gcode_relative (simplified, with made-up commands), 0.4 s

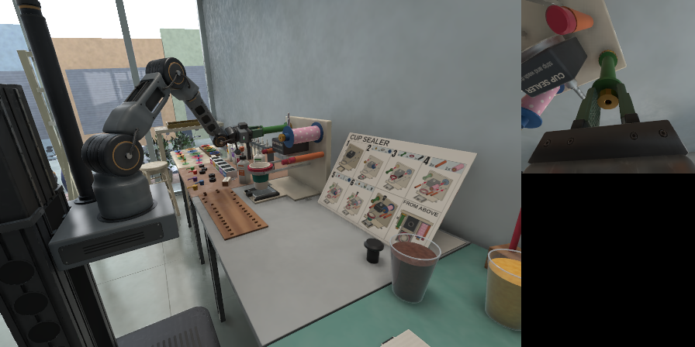R 620 276 275, 100 -2 0, 2 97 24, 29. Base. Camera 151 -766 452, 39 87 -32, 90 -43 -7

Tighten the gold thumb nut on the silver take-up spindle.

G91 G1 X0.0 Y0.0 Z0.0 A-0.2 B0.2 C0.0 S43.9
